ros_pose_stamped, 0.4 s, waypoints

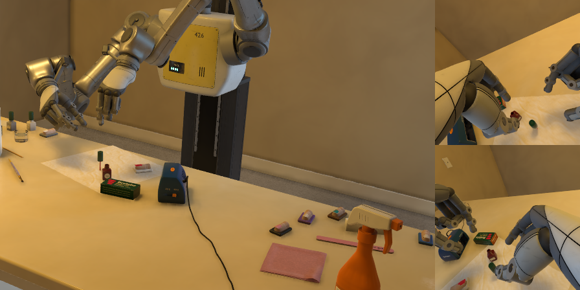R 699 -24 126, -20 79 -58, 97 25 0, 25, tips 14 22 134, 16 80 135, 7 47 80, -11 44 72. L 690 64 160, 5 -12 -99, -97 -25 -1, 20, tips 14 -25 134, 17 -75 135, 6 -47 80, -11 -43 71. Camera 1949 1024 637, -85 -41 -32, -46 88 8
right_pose: {position: {x: 0.6991, y: -0.0236, z: 0.1261}, orientation: {x: -0.544, y: -0.702, z: -0.282, w: 0.363}}
right_gripper: {position: 0.0254}
right_thumb: {thumb_x: 0.0138, thumb_y: 0.0218, thumb_z: 0.1342}
right_index: {index_x: 0.0163, index_y: 0.0797, index_z: 0.1352}
right_middle: {middle_x: 0.0066, middle_y: 0.0472, middle_z: 0.0803}
right_ring: {ring_x: -0.0109, ring_y: 0.0436, ring_z: 0.0717}
left_pose: {position: {x: 0.6895, y: 0.0638, z: 0.1596}, orientation: {x: 0.790, y: -0.610, z: 0.056, w: 0.034}}
left_gripper: {position: 0.0197}
left_thumb: {thumb_x: 0.0144, thumb_y: -0.0254, thumb_z: 0.1344}
left_index: {index_x: 0.0165, index_y: -0.0753, index_z: 0.1354}
left_middle: {middle_x: 0.0065, middle_y: -0.0472, middle_z: 0.0804}
left_ring: {ring_x: -0.0110, ring_y: -0.0434, ring_z: 0.0714}

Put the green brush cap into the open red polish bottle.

right_pose: {position: {x: 0.7212, y: -0.0075, z: 0.0795}, orientation: {x: -0.541, y: -0.706, z: -0.278, w: 0.362}}
right_gripper: {position: 0.0266}
right_thumb: {thumb_x: 0.0136, thumb_y: 0.0218, thumb_z: 0.1344}
right_index: {index_x: 0.0166, index_y: 0.0791, index_z: 0.1355}
right_middle: {middle_x: 0.0066, middle_y: 0.0467, middle_z: 0.0802}
right_ring: {ring_x: -0.0104, ring_y: 0.0435, ring_z: 0.0716}
left_pose: {position: {x: 0.6919, y: 0.0489, z: 0.1050}, orientation: {x: 0.807, y: -0.591, z: 0.003, w: 0.001}}
left_gripper: {position: 0.0196}
left_thumb: {thumb_x: 0.0142, thumb_y: -0.0251, thumb_z: 0.1337}
left_index: {index_x: 0.0158, index_y: -0.0758, index_z: 0.1356}
left_middle: {middle_x: 0.0064, middle_y: -0.0472, middle_z: 0.0806}
left_ring: {ring_x: -0.0110, ring_y: -0.0427, ring_z: 0.0712}
